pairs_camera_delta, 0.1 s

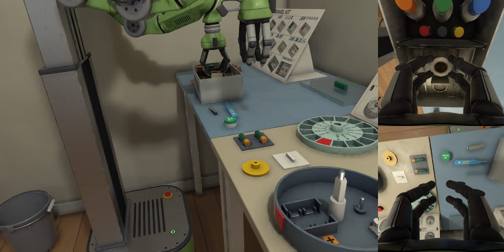R 169 -178 715, 10 90 42, -9 -41 91, 20, tips 18 -18 146, 18 18 146, -18 18 147, -18 -18 147. L 104 -215 1086, 10 90 42, 99 -13 3, 24, tips 19 19 146, 18 -20 146, -18 -22 146, -18 22 146. Base. Camera 1147, -11 -90 -41

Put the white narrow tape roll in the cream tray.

R: position x=+0 y=+0 z=+0 grip=+1 thumb thumb_x=+0 thumb_y=+0 thumb_z=+0 index index_x=+0 index_y=-1 index_z=+0 middle middle_x=+0 middle_y=+0 middle_z=+0 ring ring_x=+0 ring_y=+0 ring_z=+0 | L: position x=+0 y=+3 z=+1 grip=-15 thumb thumb_x=+0 thumb_y=-8 thumb_z=-3 index index_x=+0 index_y=+13 index_z=-4 middle middle_x=+0 middle_y=+12 middle_z=-4 ring ring_x=+0 ring_y=-12 ring_z=-4
